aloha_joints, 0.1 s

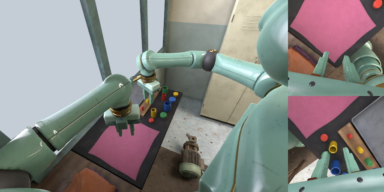R joints 94 25 -79 89 124 -121 19, 543 -106 910, 0 0 -100, 100 -8 0, 34. L joints 107 33 -90 114 130 -110 76, 447 106 941, 0 0 -100, -64 -77 0, 34. Torso joints 244. Base. Camera 168 254 1377, 57 -50 -65, -69 -73 -4
[1.861, 0.573, -1.577, 1.981, 2.268, -1.916, 1.333, 0.31, 1.632, 0.436, -1.373, 1.557, 2.158, -2.109, 0.327, 0.31, 0.244, 0.000, 0.000, 0.000]

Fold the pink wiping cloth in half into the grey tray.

[1.759, 0.648, -1.521, 1.988, 2.216, -1.963, 1.127, 0.31, 1.601, 0.344, -1.350, 1.473, 2.107, -2.110, 0.196, 0.31, 0.244, 0.000, 0.000, 0.000]
